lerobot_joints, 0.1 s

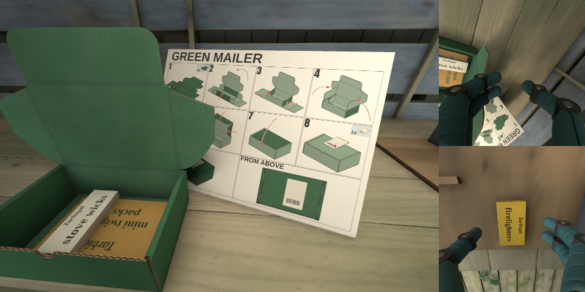R joints 50 110 -102 66 144 -51 -31, 175 -767 859, 0 0 -100, 92 -40 0, 89, tips 0 -53 145, 12 52 146, -12 52 147. L joints 75 52 -34 87 74 -91 -140, 598 194 1067, 37 -24 -90, 93 0 38, 30, tips 0 24 146, 12 -23 146, -12 -23 147. Torso joints 479. Base. Head -20 30. Camera 193 -31 1058, 81 -30 -50, -34 -94 0
{"right_j1.pos": 49.8, "right_j2.pos": 109.8, "right_j3.pos": -102.0, "right_j4.pos": 65.9, "right_j5.pos": 144.2, "right_j6.pos": -51.2, "right_j7.pos": -31.3, "right_grip.pos": 70, "right_thumb_x.pos": 0.0, "right_thumb_y.pos": -53.4, "right_thumb_z.pos": 145.3, "right_index_x.pos": 11.5, "right_index_y.pos": 52.4, "right_index_z.pos": 146.3, "right_middle_x.pos": -11.5, "right_middle_y.pos": 52.1, "right_middle_z.pos": 146.6, "left_j1.pos": 75.0, "left_j2.pos": 52.1, "left_j3.pos": -34.1, "left_j4.pos": 87.0, "left_j5.pos": 73.9, "left_j6.pos": -91.1, "left_j7.pos": -140.0, "left_grip.pos": 24, "left_thumb_x.pos": 0.0, "left_thumb_y.pos": 24.3, "left_thumb_z.pos": 145.7, "left_index_x.pos": 11.5, "left_index_y.pos": -23.0, "left_index_z.pos": 146.3, "left_middle_x.pos": -11.5, "left_middle_y.pos": -22.8, "left_middle_z.pos": 146.5, "t1.pos": 479.5, "forward.pos": 0.0, "left.pos": 0.0, "turn_left.pos": 0.0, "pan.pos": -20.0, "tilt.pos": 30.1}

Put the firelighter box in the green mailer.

{"right_j1.pos": 49.6, "right_j2.pos": 109.3, "right_j3.pos": -102.1, "right_j4.pos": 65.2, "right_j5.pos": 144.7, "right_j6.pos": -51.2, "right_j7.pos": -31.2, "right_grip.pos": 64, "right_thumb_x.pos": 0.0, "right_thumb_y.pos": -47.4, "right_thumb_z.pos": 145.3, "right_index_x.pos": 11.5, "right_index_y.pos": 47.4, "right_index_z.pos": 146.3, "right_middle_x.pos": -11.5, "right_middle_y.pos": 48.1, "right_middle_z.pos": 146.6, "left_j1.pos": 75.0, "left_j2.pos": 52.1, "left_j3.pos": -34.1, "left_j4.pos": 86.9, "left_j5.pos": 73.9, "left_j6.pos": -91.1, "left_j7.pos": -140.0, "left_grip.pos": 24, "left_thumb_x.pos": 0.0, "left_thumb_y.pos": 24.3, "left_thumb_z.pos": 145.7, "left_index_x.pos": 11.5, "left_index_y.pos": -22.7, "left_index_z.pos": 146.8, "left_middle_x.pos": -11.5, "left_middle_y.pos": -22.7, "left_middle_z.pos": 146.9, "t1.pos": 479.5, "forward.pos": 0.1, "left.pos": 0.0, "turn_left.pos": 0.0, "pan.pos": -20.0, "tilt.pos": 30.1}
